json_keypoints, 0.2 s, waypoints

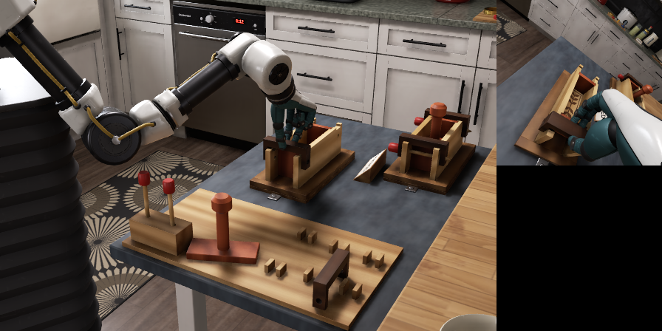R 552 -257 116, 0 2 -100, 89 45 1, 17, tips 15 29 124, 24 61 126, 6 62 125, -10 42 56, -22 42 51. Base. Camera -92 -1276 638, 43 79 -43, 88 -48 -1
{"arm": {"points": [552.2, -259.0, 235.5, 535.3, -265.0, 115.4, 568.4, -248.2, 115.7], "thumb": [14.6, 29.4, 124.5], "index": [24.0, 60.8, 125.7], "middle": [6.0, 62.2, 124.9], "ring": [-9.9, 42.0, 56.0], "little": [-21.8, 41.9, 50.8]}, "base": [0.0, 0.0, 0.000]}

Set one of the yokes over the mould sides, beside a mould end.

{"arm": {"points": [552.6, -259.2, 229.6, 542.3, -261.8, 109.6, 562.1, -251.8, 109.7], "thumb": [16.8, 46.3, 119.5], "index": [22.3, 50.8, 122.2], "middle": [5.5, 57.0, 122.5], "ring": [-10.4, 41.5, 56.6], "little": [-21.5, 41.9, 50.7]}, "base": [-0.1, -0.1, 0.000]}
